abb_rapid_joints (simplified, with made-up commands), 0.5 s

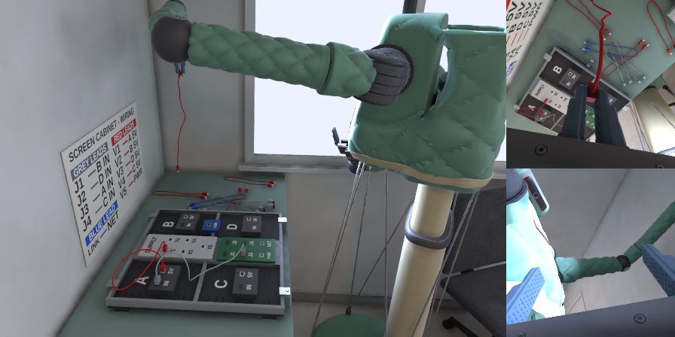R joints -45 28 -11 131 -8 77 58, 244 -189 1178, 20 47 86, 98 -15 -14, 110. L joints 102 34 -91 88 101 -101 15, 838 143 1424, -8 6 -99, -65 -76 0, 11. Torso joints 936. Base. Camera -108 1272 1664, 44 -80 -41, -88 -48 1
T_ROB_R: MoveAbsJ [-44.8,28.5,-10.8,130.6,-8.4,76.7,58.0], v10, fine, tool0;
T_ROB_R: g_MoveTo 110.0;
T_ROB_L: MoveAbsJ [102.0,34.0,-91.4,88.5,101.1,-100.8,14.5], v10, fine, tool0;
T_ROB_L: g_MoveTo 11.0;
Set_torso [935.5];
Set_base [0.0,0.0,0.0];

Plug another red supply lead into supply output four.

T_ROB_L: g_MoveTo 0.0;
Set_base [0.0,-0.1,0.0];
